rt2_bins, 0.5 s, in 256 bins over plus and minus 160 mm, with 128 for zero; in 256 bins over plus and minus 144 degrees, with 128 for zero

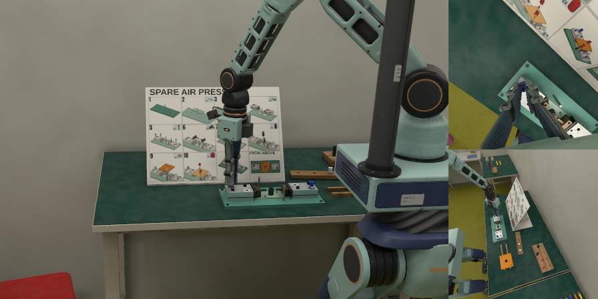R 324 378 65, 0 2 -100, 83 -56 -1, 11. Base. Camera -1107 630 649, 93 -15 -33, -15 -99 3

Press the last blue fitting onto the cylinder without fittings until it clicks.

0 128 128 129 128 128 128 212 128 128 128
